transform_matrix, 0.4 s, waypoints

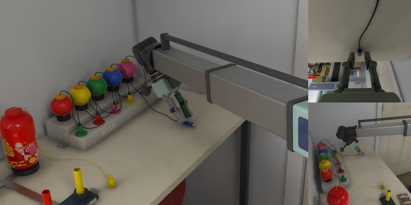R 804 -464 32, -55 0 -84, 1 -100 0, 28. Camera 93 625 733, 54 -71 -45, -81 -58 -6
matrix: 0.838 0.006 -0.546 0.804 0.006 -1.000 -0.002 -0.464 -0.546 -0.002 -0.838 0.032; gripper: 0.028

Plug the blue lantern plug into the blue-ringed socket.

matrix: 0.830 0.003 -0.558 0.796 0.004 -1.000 0.000 -0.464 -0.558 -0.002 -0.830 0.017; gripper: 0.025
